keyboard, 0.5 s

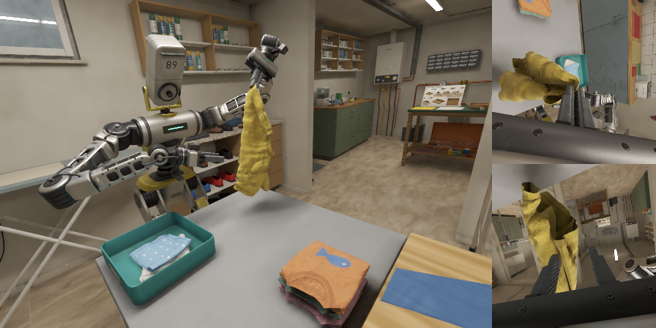R -121 234 805, 86 24 44, -46 0 89, 44. L 29 -8 819, -35 69 -63, -74 -62 -27, 3. Base. Camera 460, -2 31 95, 100 7 0

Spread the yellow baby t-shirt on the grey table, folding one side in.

R> d28 f2 w7 i1 e13 l2 x6 L> x3
